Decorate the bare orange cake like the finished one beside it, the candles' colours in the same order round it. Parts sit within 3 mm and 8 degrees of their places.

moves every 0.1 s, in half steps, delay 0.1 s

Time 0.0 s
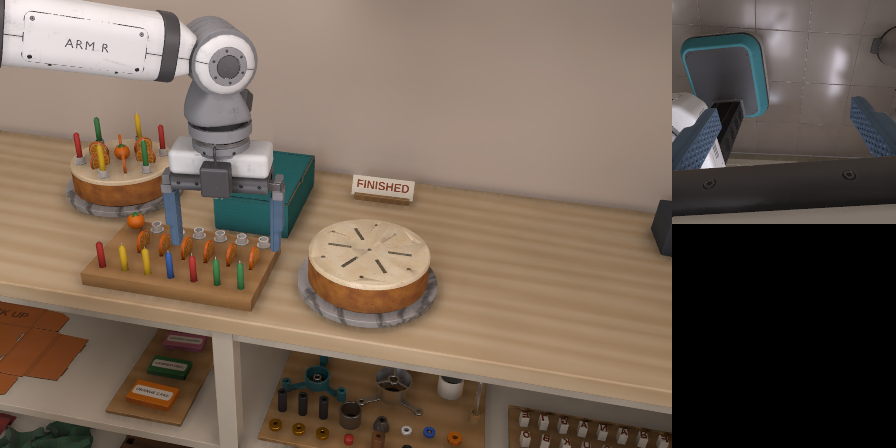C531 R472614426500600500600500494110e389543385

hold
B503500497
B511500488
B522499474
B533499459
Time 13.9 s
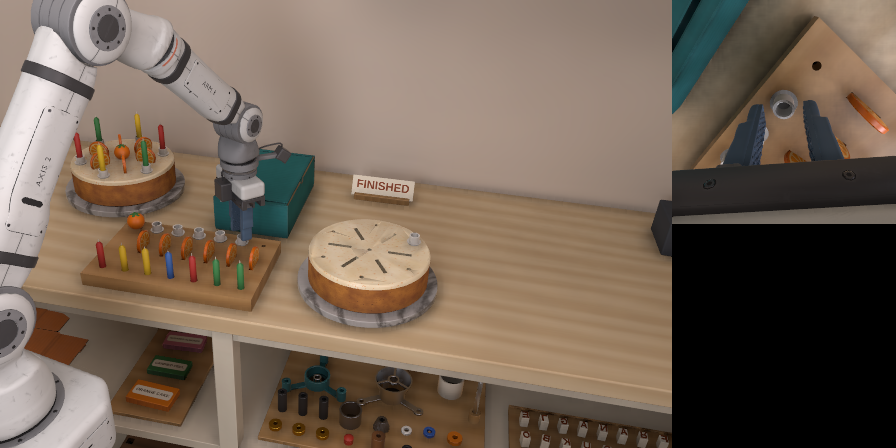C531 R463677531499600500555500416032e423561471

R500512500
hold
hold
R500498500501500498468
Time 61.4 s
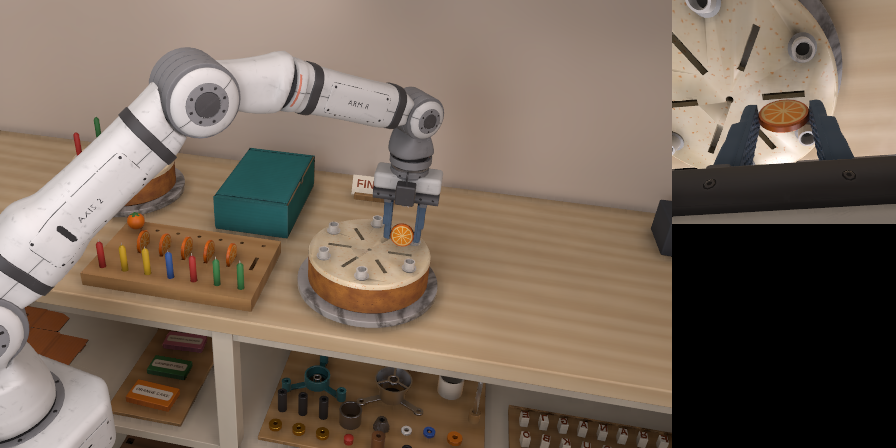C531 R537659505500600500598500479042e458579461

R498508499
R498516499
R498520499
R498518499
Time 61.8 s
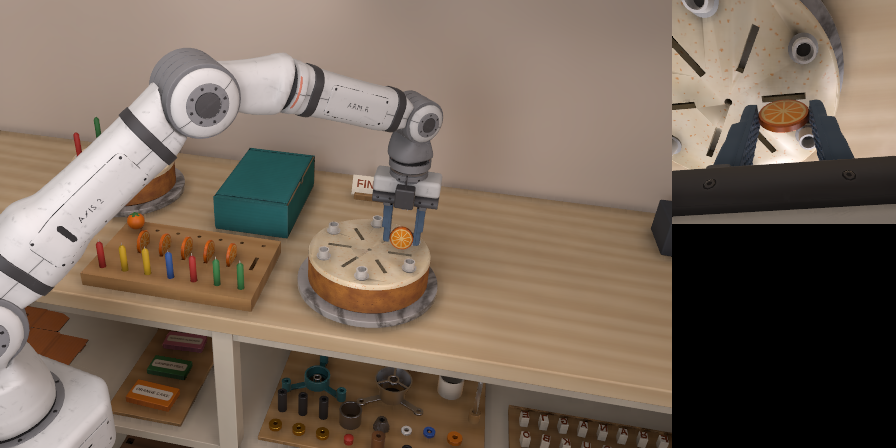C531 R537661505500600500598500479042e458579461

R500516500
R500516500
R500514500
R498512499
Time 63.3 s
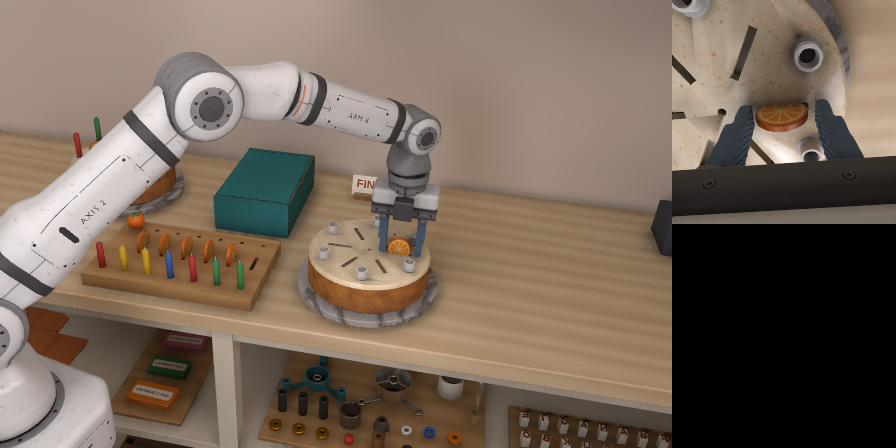C531 R537666505500600500598500480055e459581462

hold
R501488498
R500468500
R500448500
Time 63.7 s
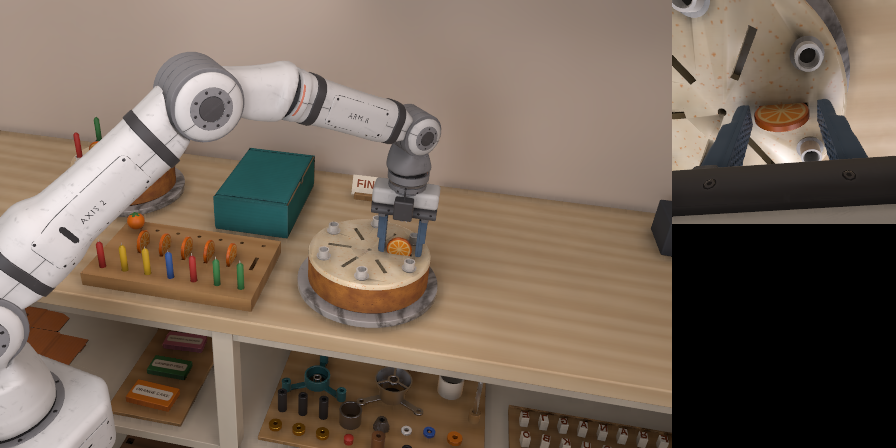C531 R537665505500600500598500480055e459580461

R500434500500496500500
R494426501500486500500
R483418502500474500500
R464420505500464500500
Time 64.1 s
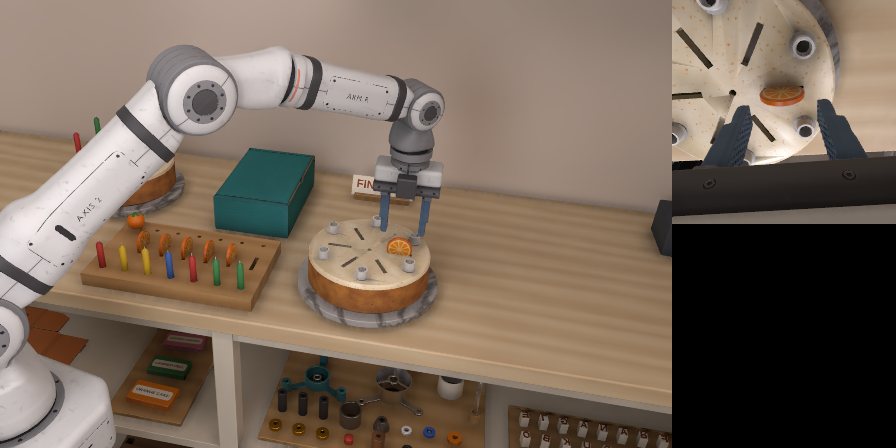C531 R536651505500600500599500486055e456576460

R447426508500460500500
R430440510500460500500
R419454512500460500500
R412468511500458500500
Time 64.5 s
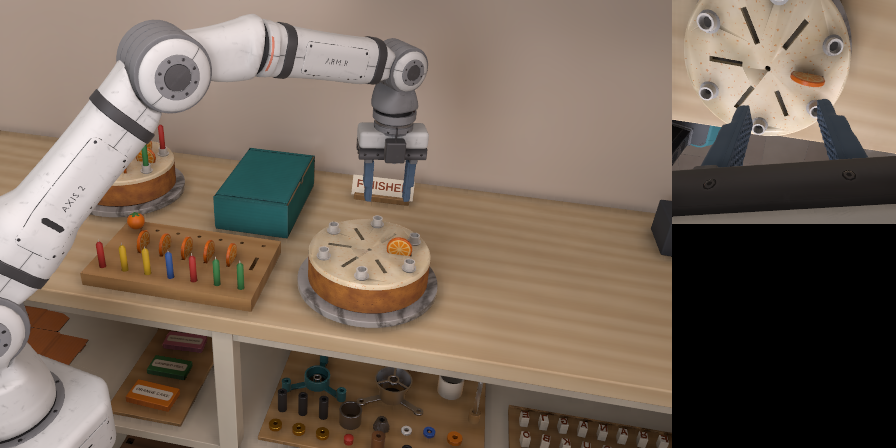C531 R525637507500600500599500513055e445565457

R408480513500458500500
R406490512499460502500
R406498512499460502500
R408506513500458500500
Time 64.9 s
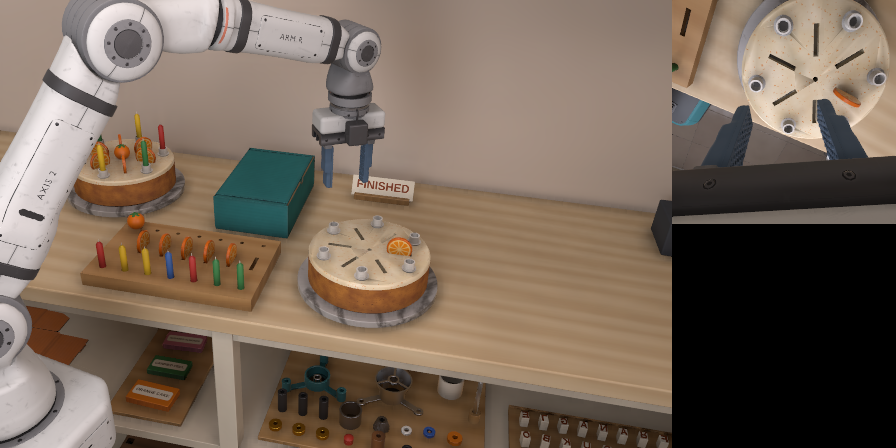C531 R506634509500600500591500541055e432557454

R408514513500458500500
R408520513500460500500
R410526513500460503500
R412532511500460503500
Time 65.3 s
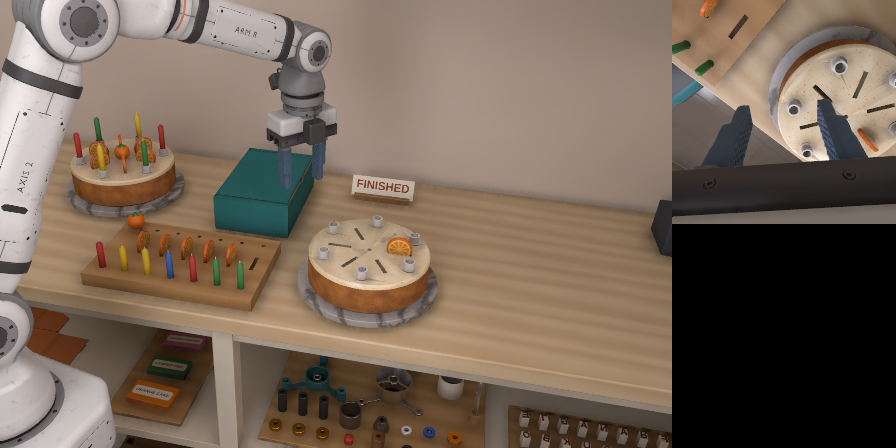C531 R487637512501600500576499565055e421551452

R414540511500460500500
R419550512500460500500
R424556511500458500500
R434566508500458503500
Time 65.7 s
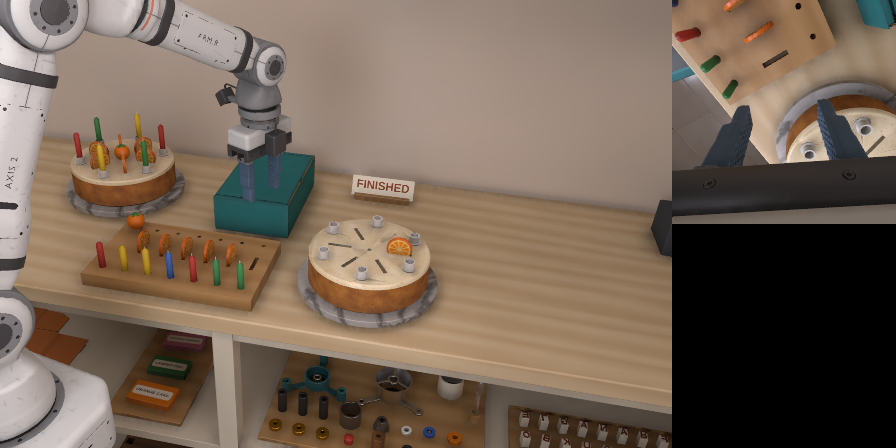C531 R470646514501600500554500584055e414549451

R445574506502460501500
R459576504500462500500
R475572504500466500500
R488560503500476500500
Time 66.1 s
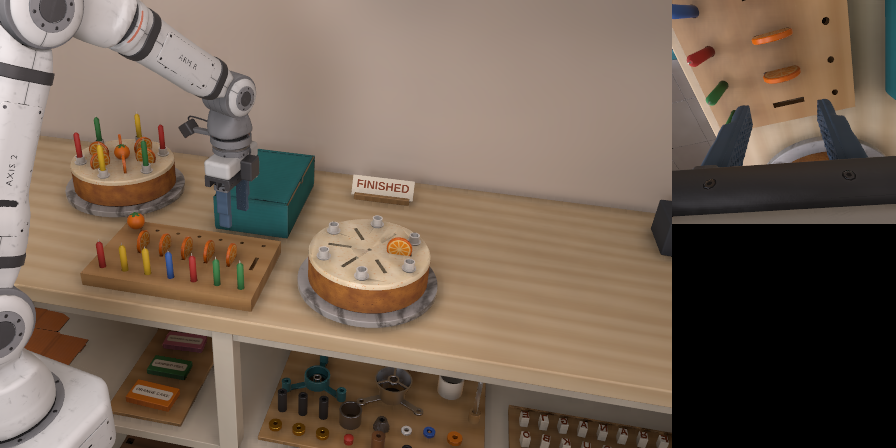C531 R460661516501600500529500596055e414551455

R497544500500488500500
R498526499
hold
hold
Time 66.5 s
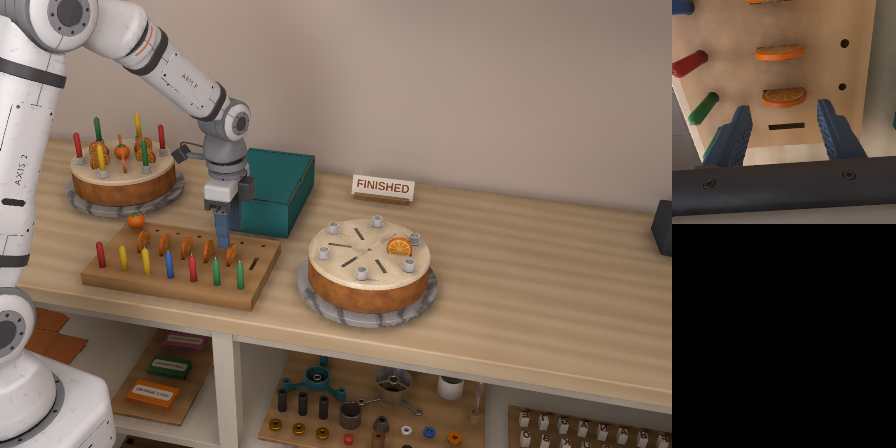C531 R459669516500600500521500598055e416552458

hold
hold
R503514500
R504530501
R503544500500498500500
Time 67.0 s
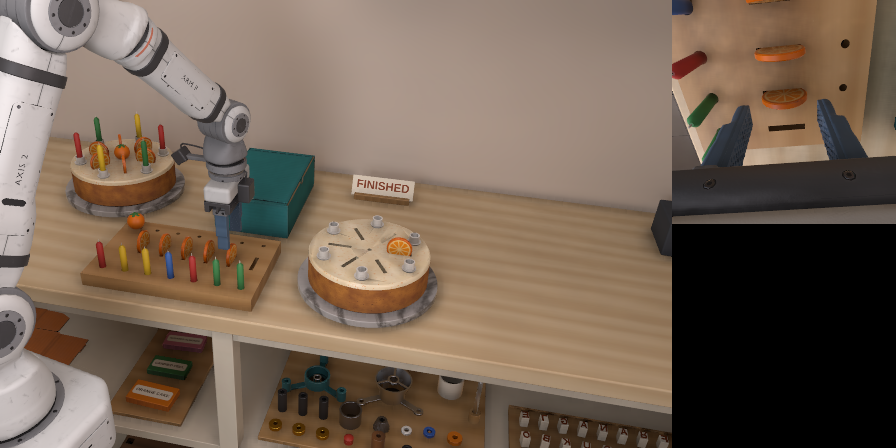C531 R460671516501600500521500598055e418553459

R502546501
R498536499
R500520500
R500508500
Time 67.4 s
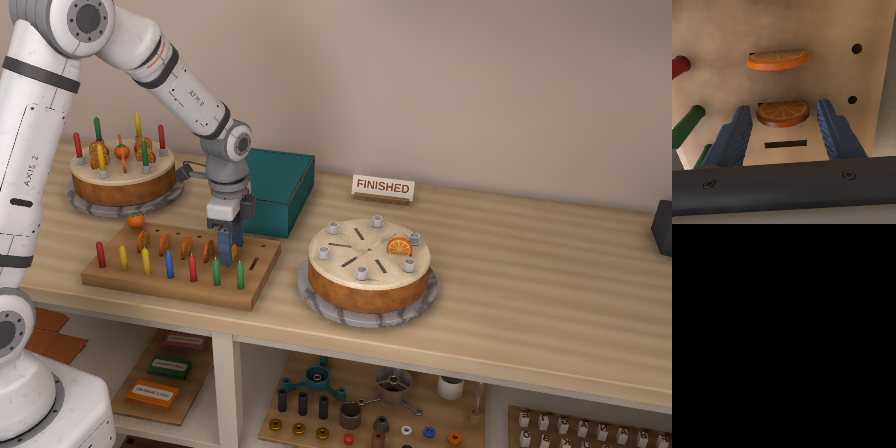C531 R460679516501600500520500598055e420555463

hold
hold
R500498500500500500486
hold
hold
